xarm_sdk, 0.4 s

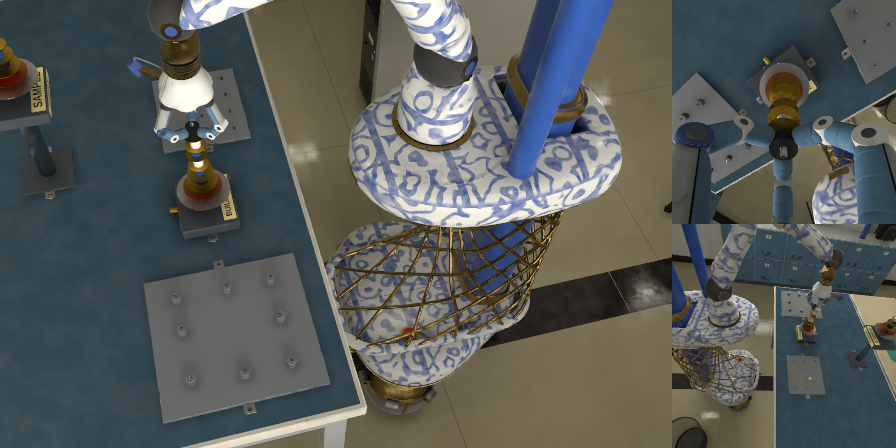R 514 18 1020, 0 0 -100, -91 -41 0, 19, tips 0 -18 132, 15 8 132, -16 8 132. Base. Camera 531 942 2028, -17 -55 -82, -97 25 3
arm.set_servo_cartesian([514.3, 18.4, 1020.3, -179.8, 0.0, -66.1])
arm.set_gripper_position(114)
arm.move_thumb(0.0, -18.1, 131.7)
arm.move_index(14.7, 8.4, 132.0)
arm.move_middle(-15.7, 7.9, 132.0)
base.move(0.0, 0.0, 0.0)

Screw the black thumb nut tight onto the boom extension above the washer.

arm.set_servo_cartesian([514.7, 18.7, 1021.4, -179.7, 0.0, -84.8])
arm.set_gripper_position(134)
arm.move_thumb(0.0, -19.2, 131.8)
arm.move_index(15.9, 9.0, 132.3)
arm.move_middle(-16.7, 8.3, 132.1)
